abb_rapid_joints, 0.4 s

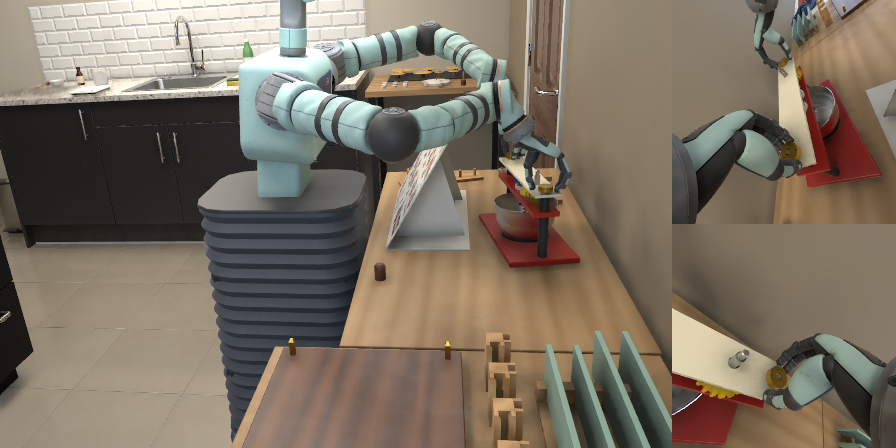R joints 72 59 -59 100 78 -93 96, 585 -217 175, 0 0 -100, 98 -19 0, 36, tips 12 15 104, 20 64 105, 5 64 105. L joints 97 49 -91 93 105 -44 20, 541 37 174, 0 0 -100, -56 83 0, 21, tips 13 -23 105, 20 -57 106, 5 -57 106. Torso joints 265. Base. Camera 391 -1502 605, -17 91 -36, 98 16 -7
T_ROB_R: MoveAbsJ [71.8,58.5,-59.4,99.5,77.7,-92.8,96.1], vmax, fine, tool0;
T_ROB_R: g_MoveTo 35.9;
T_ROB_R: Set_thumb [12.5,15.2,104.2];
T_ROB_R: Set_index [19.9,63.7,105.1];
T_ROB_R: Set_middle [4.9,63.6,105.3];
T_ROB_L: MoveAbsJ [97.0,49.3,-90.9,93.1,104.9,-44.0,20.5], vmax, fine, tool0;
T_ROB_L: g_MoveTo 21.2;
T_ROB_L: Set_thumb [12.8,-23.2,104.7];
T_ROB_L: Set_index [20.5,-57.1,105.9];
T_ROB_L: Set_middle [5.4,-56.9,105.8];
Set_torso [264.8];
Set_base [0.0,0.0,0.0];

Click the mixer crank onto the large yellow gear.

T_ROB_R: MoveAbsJ [71.8,58.6,-59.4,99.7,77.8,-92.9,96.2], vmax, fine, tool0;
T_ROB_R: g_MoveTo 36.2;
T_ROB_R: Set_thumb [12.2,15.2,104.0];
T_ROB_R: Set_index [20.2,63.9,105.3];
T_ROB_R: Set_middle [4.9,63.6,105.4];
T_ROB_L: MoveAbsJ [91.8,47.9,-83.4,87.2,119.3,-51.4,-3.3], vmax, fine, tool0;
T_ROB_L: g_MoveTo 3.3;
T_ROB_L: Set_thumb [14.9,-46.7,95.4];
T_ROB_L: Set_index [18.2,-41.0,100.6];
T_ROB_L: Set_middle [4.4,-42.4,99.8];
